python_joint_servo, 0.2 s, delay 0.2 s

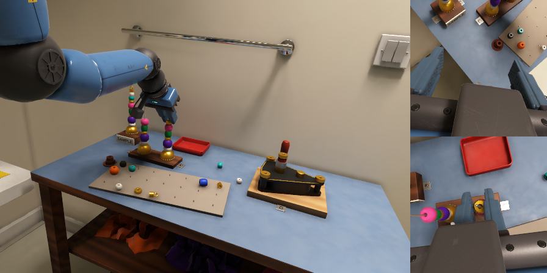R joints -9 4 89 -5 -53 8, 600 -150 155, 64 3 -77, 5 -100 0, 18. L joints 1 -11 119 28 -80 -43, 464 120 239, 45 -45 -77, -70 -71 0, 94. Torso joints 823. Camera -67 -547 399, 86 35 -36, 41 -91 10
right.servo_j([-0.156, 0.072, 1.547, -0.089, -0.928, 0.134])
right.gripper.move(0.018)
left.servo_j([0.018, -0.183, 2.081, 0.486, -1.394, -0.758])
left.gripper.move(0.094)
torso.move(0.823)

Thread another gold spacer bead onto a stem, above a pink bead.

right.servo_j([-0.154, 0.072, 1.542, -0.080, -0.921, 0.121])
right.gripper.move(0.030)
